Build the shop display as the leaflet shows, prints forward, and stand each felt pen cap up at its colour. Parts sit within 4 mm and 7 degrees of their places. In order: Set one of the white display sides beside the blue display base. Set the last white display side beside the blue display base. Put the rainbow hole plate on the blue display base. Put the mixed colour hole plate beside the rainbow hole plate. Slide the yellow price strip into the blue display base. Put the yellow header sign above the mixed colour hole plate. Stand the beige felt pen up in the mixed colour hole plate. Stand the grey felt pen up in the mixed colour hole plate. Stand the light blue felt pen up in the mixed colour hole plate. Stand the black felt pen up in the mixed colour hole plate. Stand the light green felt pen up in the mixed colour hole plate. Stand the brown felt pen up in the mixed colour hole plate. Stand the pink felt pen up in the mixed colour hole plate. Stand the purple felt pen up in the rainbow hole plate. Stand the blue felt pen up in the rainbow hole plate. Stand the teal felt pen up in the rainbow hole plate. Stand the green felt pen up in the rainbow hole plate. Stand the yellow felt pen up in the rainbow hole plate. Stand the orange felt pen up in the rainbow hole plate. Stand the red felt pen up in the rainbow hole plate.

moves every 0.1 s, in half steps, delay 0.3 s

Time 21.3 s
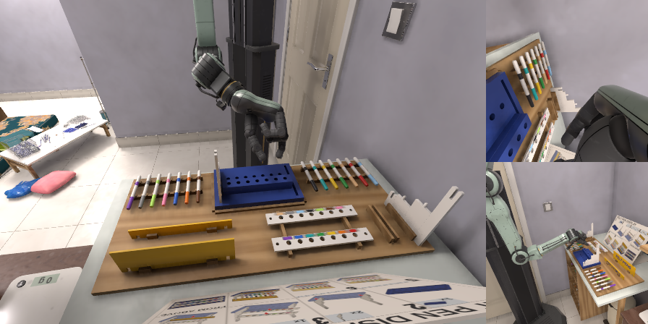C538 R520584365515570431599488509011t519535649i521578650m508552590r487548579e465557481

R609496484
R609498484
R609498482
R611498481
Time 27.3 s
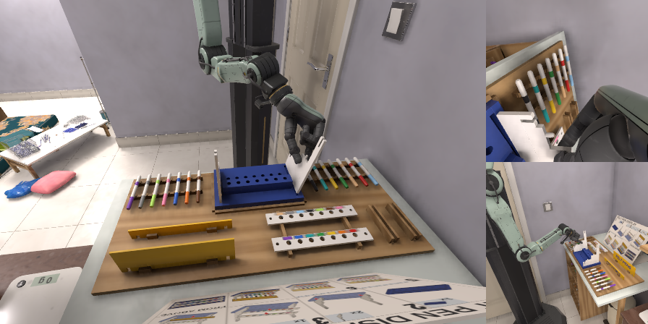C538 R537593372494569427599514506000t520544648i522564651m508553578r486551570e468557483

R500504500498492505500
R498504501
R497504499
R500504500
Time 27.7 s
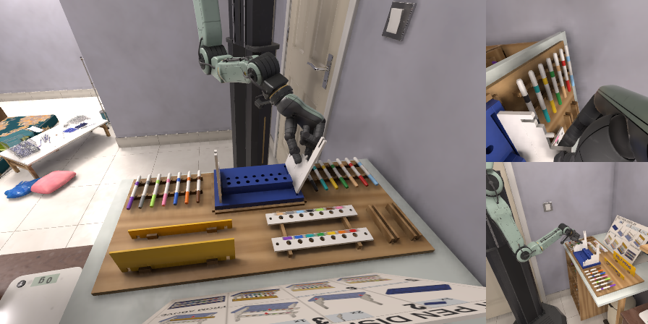C538 R537593372495568426598516508000t520544648i522564651m508553578r486551570e468557482

hold
R503502501
R503504501
R503502501499500498500
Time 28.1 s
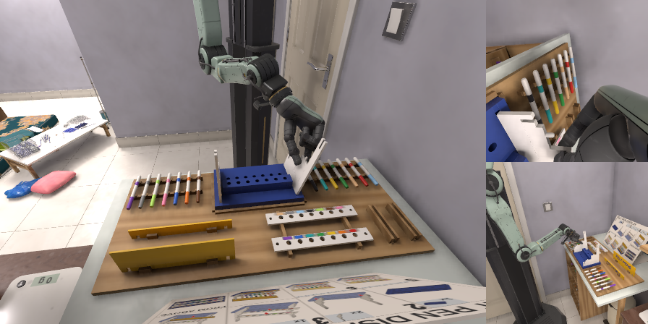C538 R537594372495568427598517509000t520544648i522564651m508553578r486551570e468557482

R498500501500500494500
R489500498502500484500
R481498496503500475500
R478498498502500471500
